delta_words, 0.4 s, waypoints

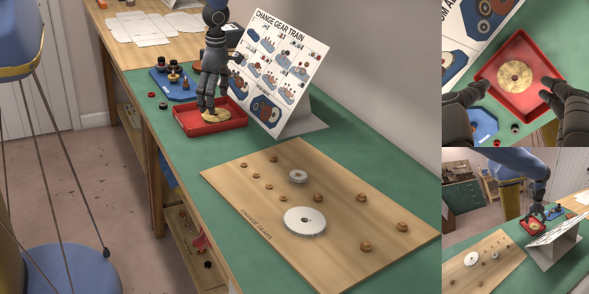R -11 639 1273, 0 100 1, -40 1 -91, 100, tips 0 -62 176, 15 60 178, -15 60 178. Base. Camera 1571, 0 54 84, 100 -1 0

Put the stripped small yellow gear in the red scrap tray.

R left 35 up 40 away 53 cw 5 tipleft 1 open 1t500500500i500500500m500501500 B500500500
